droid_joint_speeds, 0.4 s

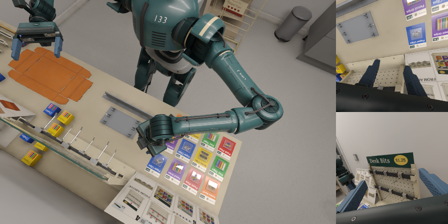R joints 83 76 -83 127 33 -1 -125, 483 -149 411, 65 76 1, 76 -65 1, 110. L joints 104 67 -102 112 97 -74 27, 446 275 229, 15 -19 -97, 29 95 -14, 51. Torso joints 435. Base. Camera 542 391 878, -36 -19 -91, -63 77 9

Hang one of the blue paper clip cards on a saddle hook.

[0.00, 0.00, 0.00, 0.00, 0.00, 0.00, 0.00, 0.00, -0.34, -0.14, -0.16, -0.32, -0.09, 0.00, 0.32, 0.46, 0.000, 0.000, 0.000, 0.000]
